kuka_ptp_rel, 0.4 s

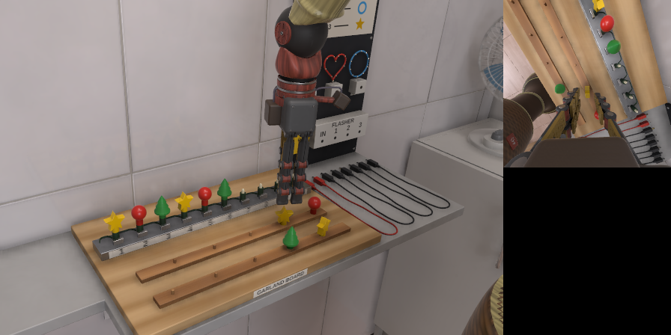R joints -17 20 25 100 1 35 -63, 545 162 103, -1 1 -100, 98 -18 -1, 30. Torso joints 251. Camera -124 525 518, 82 -36 -45, -38 -92 5

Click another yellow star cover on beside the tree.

PTP_REL {A1 0.02, A2 3.10, A3 1.94, A4 -1.07, A5 0.02, A6 -4.21, A7 0.44}
